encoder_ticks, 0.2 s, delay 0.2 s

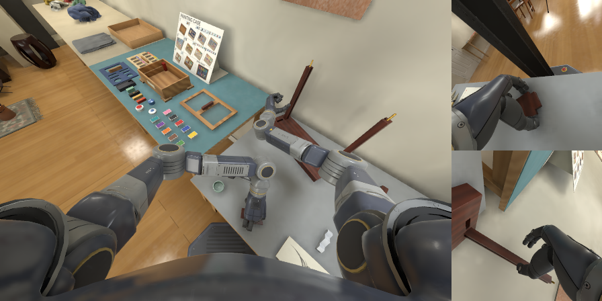R joints 26 55 -91 57 -39 -65 21, 709 -291 173, 44 -90 0, 90 44 0, 44, tips 15 18 125, 24 76 126, 7 77 125, -10 40 66, -21 39 59. L joints -14 54 -89 69 91 -89 -108, 217 -91 15, 0 0 -100, 98 -18 0, 70, tips 15 -5 125, 23 -92 126, 6 -89 125, -10 -40 66, -21 -39 59. Torso joints 567. Base. Head 0 57. Camera 104 -1 674, 54 0 -84, 0 -100 0
2346,2676,1015,2696,1600,1311,2284,44,15,18,125,24,76,126,7,77,125,-10,40,66,-21,39,59,1892,2663,1033,2836,3087,1034,819,70,15,-5,125,23,-92,126,6,-89,125,-10,-40,66,-21,-39,59,567,0,0,2048,2048,2701

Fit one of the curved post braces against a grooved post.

2346,2676,1015,2695,1600,1312,2284,44,15,18,125,24,76,126,7,77,125,-10,40,66,-21,39,60,1889,2661,1033,2829,3085,1036,815,52,15,-9,125,23,-88,126,7,-84,125,-10,-40,67,-21,-39,60,567,0,0,2048,2048,2699
